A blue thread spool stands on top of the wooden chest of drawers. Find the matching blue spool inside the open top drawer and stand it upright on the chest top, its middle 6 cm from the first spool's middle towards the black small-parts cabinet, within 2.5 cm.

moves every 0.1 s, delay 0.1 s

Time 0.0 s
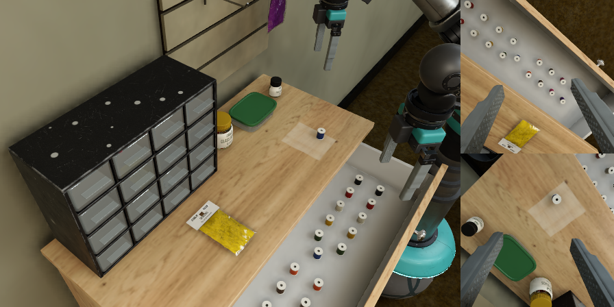C546 R564644475499600500511500401080e612598521 L578640368500600500511500401080e643600370

hold
L498506502500502500500
L496516504500505499500
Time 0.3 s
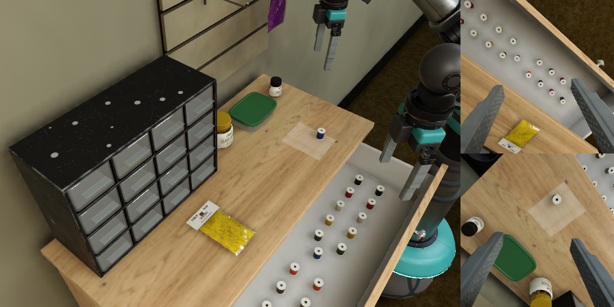C546 R564644475499600500511500401080e612598521 L578640368500600500511500401080e643600370

L493526506501508498500
L490534509501511498494
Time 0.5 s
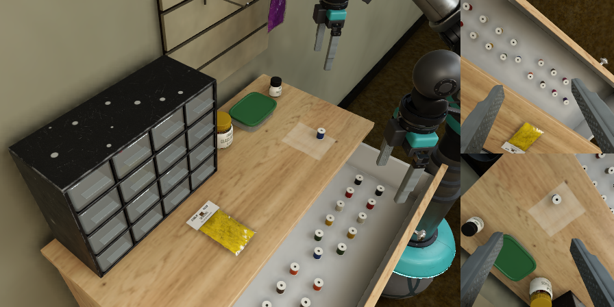C546 R564644475499600500511500401080e612598521 L577644369501600500506500400080e642601369

L489541511501513499500
L488545512501514499491
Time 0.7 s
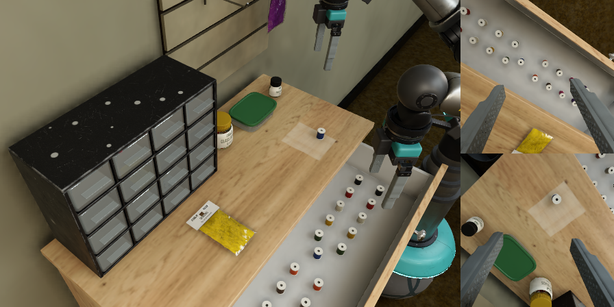C546 R564644475499600500511500401080e612598521 L575652371503600501498501400074e640604369

L489547512501515499500
L489548512500515499494e488525496
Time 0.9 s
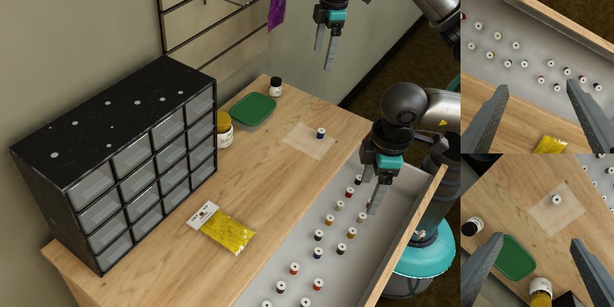C546 R564644475499600500511500401080e612598521 L573659373503600501490501401068e638608368

L490548512501514500500e488526496
L490549512501514500495
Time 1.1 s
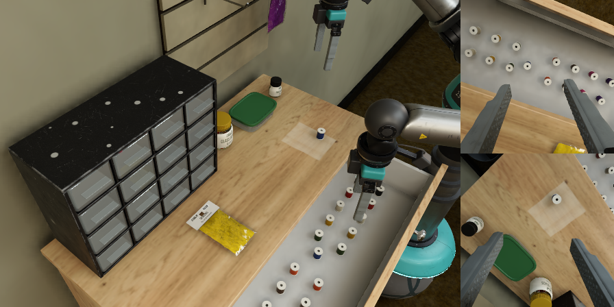C546 R564644475499600500511500401080e612598521 L571670376504600500478501402062e635613367

L491549512500514501500
L492549512500514501494
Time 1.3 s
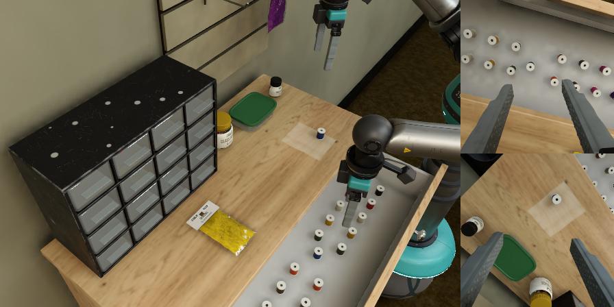C546 R564644475499600500511500401080e612598521 L569680379505600501469502405057e632618367

L493549511500514501500
L493550511501514501495e489520505
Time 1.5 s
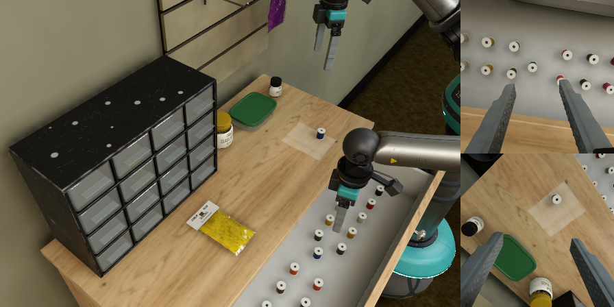C546 R564644475499600500511500401080e612598521 L566694382504600500456502410051e630623368

L494550511501514502500
L495549510500513502500
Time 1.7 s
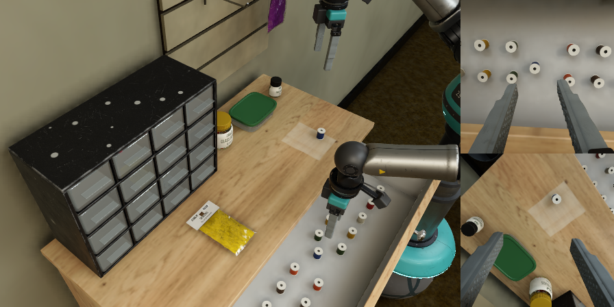C546 R564644475499600500511500401080e612598521 L565705384504600500447502415046e627628369

L496548509500512502500
L496544508500510502500
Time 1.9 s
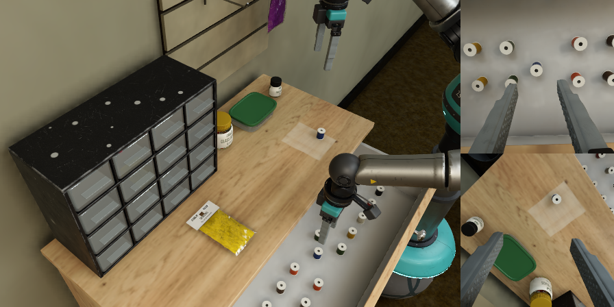C546 R564644475499600500511500401080e612597521 L564715386502600500439501421046e625633370

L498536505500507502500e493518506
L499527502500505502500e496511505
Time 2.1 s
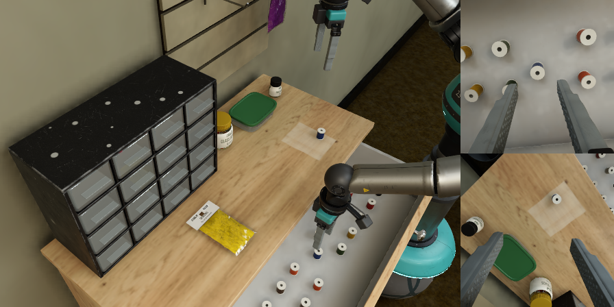C546 R564644475499600500511500401080e612597521 L563724388501600500433501425046e623638372

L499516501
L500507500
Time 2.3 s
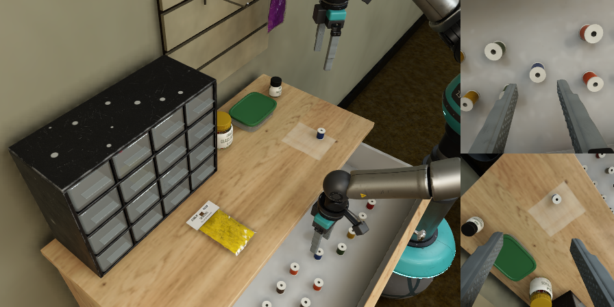C546 R564644475499600500511500401080e612598521 L563730388500600500431500427046e622641373

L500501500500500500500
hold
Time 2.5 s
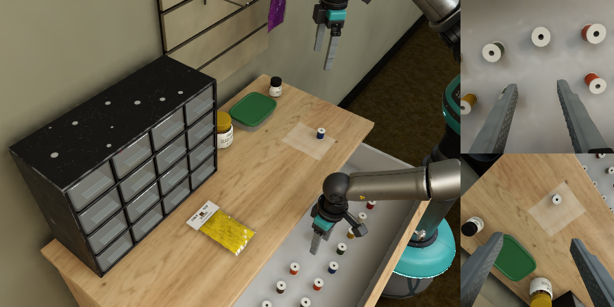C546 R564644475499600500511500401080e612598521 L563730388500600500431500427046e622641373

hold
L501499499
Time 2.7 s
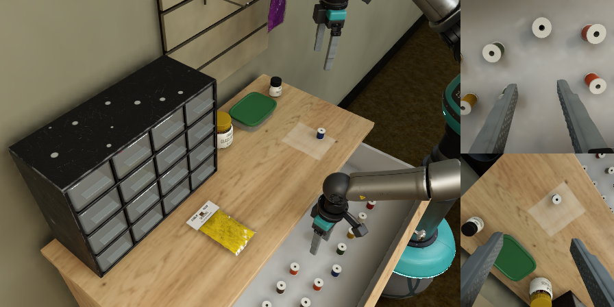C546 R564644475499600500511500401080e612598521 L563731388500600500431500427046e622642373

L506498491
L513498482
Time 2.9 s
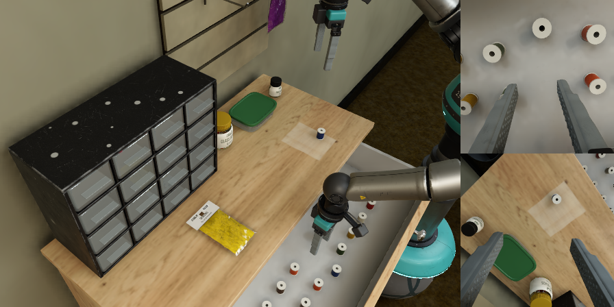C546 R564644475499600500511500401080e612598521 L563730388500600500431500428046e622641373

L519501475
L521506473
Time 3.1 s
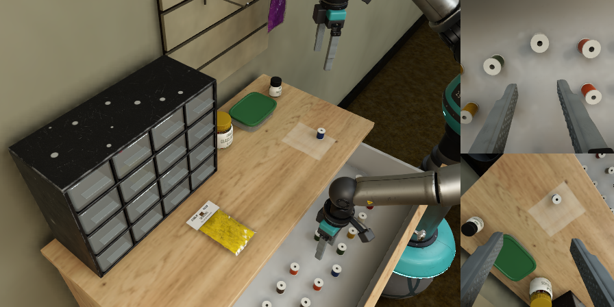C546 R564644475499600500511500401080e612598521 L567730383500600500431500427046e624641370

L516514479e516510486
L510521488
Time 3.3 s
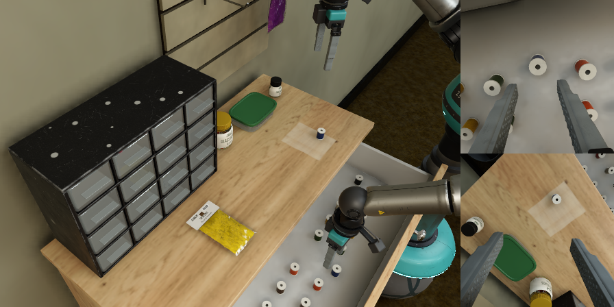C546 R564644475499600500511500401080e612598521 L570731379500600500431500427046e629641365

L504522495
L501518498
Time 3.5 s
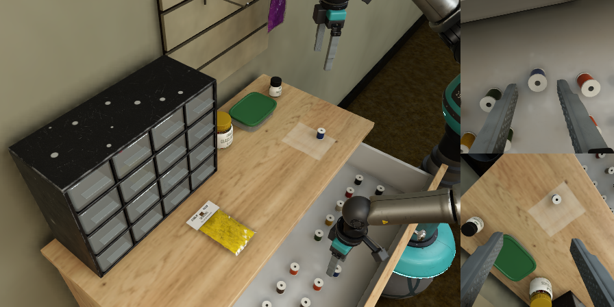C546 R564644475499600500511500401080e612598521 L573737375500600500431500427046e630644364

L500512500
L500508500
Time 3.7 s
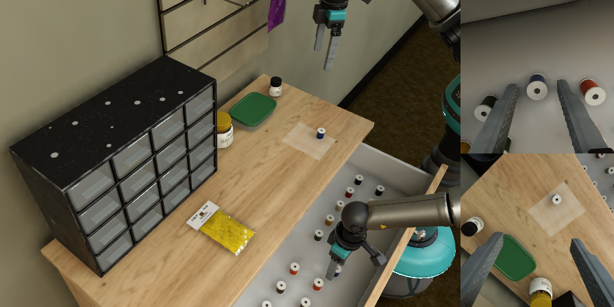C546 R564644475499600500511500401080e612598521 L573740375500600500431500427046e630646364

L499504500
hold
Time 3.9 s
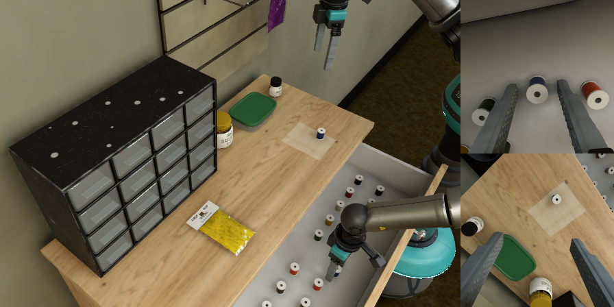C546 R564644475499600500511500401080e612598521 L573742375500600500431500427046e630647365

hold
hold
L500500501500500500497
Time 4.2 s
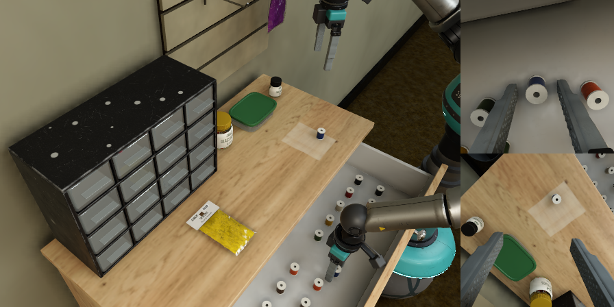C546 R564644475499600500511500401080e612598521 L572742375500600500431500427046e630648365

hold
L500500500500500500497
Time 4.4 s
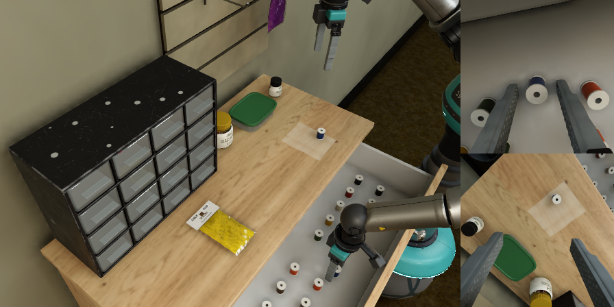C546 R564644475499600500511500401080e612598521 L572742375500600500431500427043e630648365

hold
L500500500500500500497
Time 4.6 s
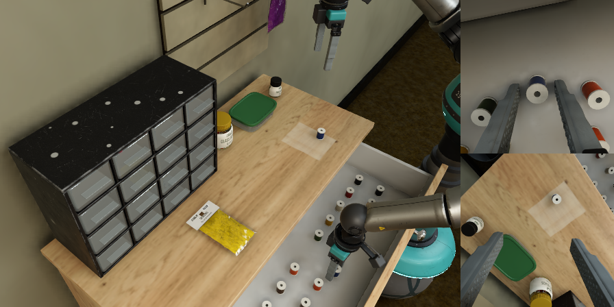C546 R564644475499600500511500401080e612598521 L572742375500600500431500427040e629648365

hold
L500500500500500500497
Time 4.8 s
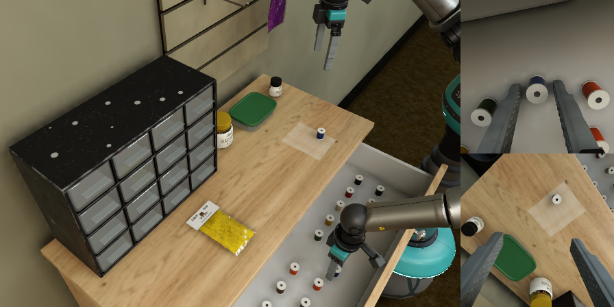C546 R564644475499600500511500401080e612598521 L572742375500600500431500427037e629648365

hold
L500500500500500500497
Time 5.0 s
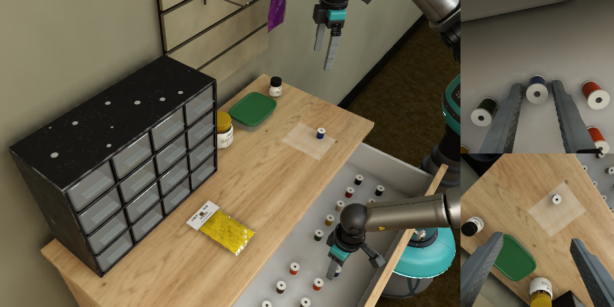C546 R564644475499600500511500401080e612598521 L572742375500600500431500427034e629648365

hold
L500500500500500500497
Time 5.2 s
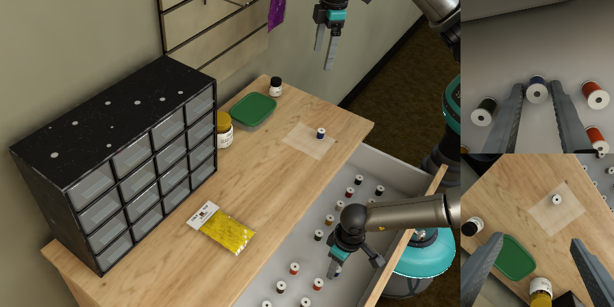C546 R564644475499600500511500401080e612598521 L572742375500600500431500427031e629648365

hold
L500500500500500500497
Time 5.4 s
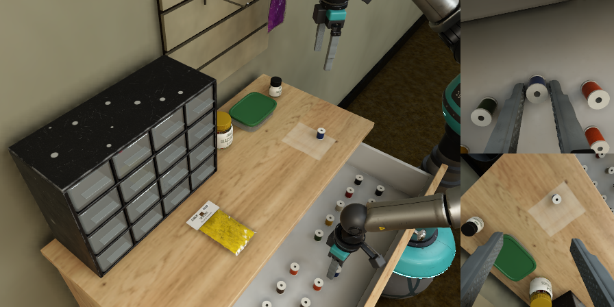C546 R564644475499600500511500401080e612598521 L572742375500600500431500427028e629648365

hold
L500500500500500500497
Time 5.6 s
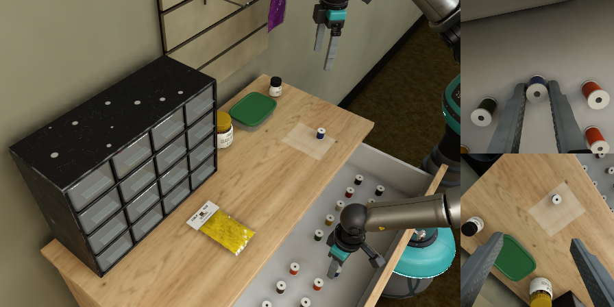C546 R564644475499600500511500401080e612598521 L572742375500600500431500427025e629648365

hold
L500500500500500500497
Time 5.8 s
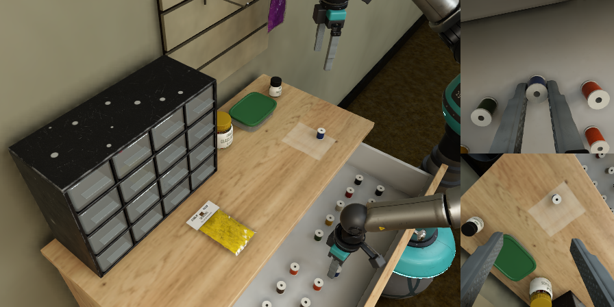C546 R564644475499600500511500401080e612598521 L572742375500600500431500427023e629648365

hold
L500500500500500500497
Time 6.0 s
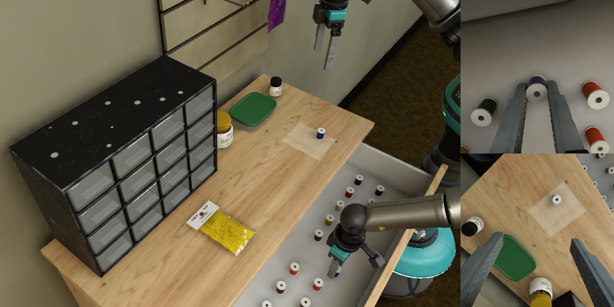C546 R564644475499600500511500401080e612598521 L572742375500600500431500427022e629648365

L500500500500500500497
R501499502 L500494501500500500497
R503496504 L499484503500500500497
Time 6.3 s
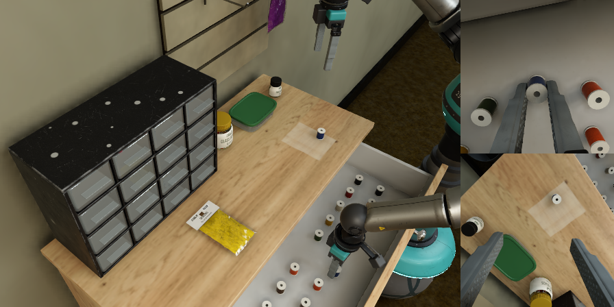C546 R564644475499600500511500401080e612598521 L572742375500600500431500427022e629648365

R507492508 L498473508500500500497
R510489512 L497466514500500500497
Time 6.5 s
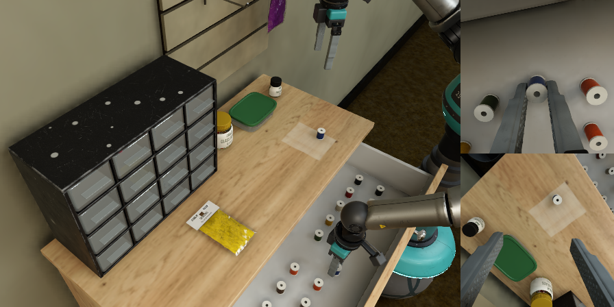C546 R565643476499600500511500401080e612597522 L572739376500600500431500427022e630646364

R512487516 L495461520500500500497e499478501
R512485516 L494458526500500500497e494477505
